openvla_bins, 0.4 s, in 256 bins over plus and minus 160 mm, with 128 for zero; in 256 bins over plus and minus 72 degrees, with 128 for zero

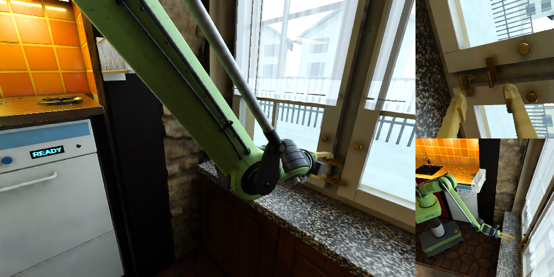R 358 85 587, 74 14 66, 27 -96 -11, 52. Camera 1094, -1 -94 -33

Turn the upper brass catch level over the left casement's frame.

121 127 122 126 127 130 137
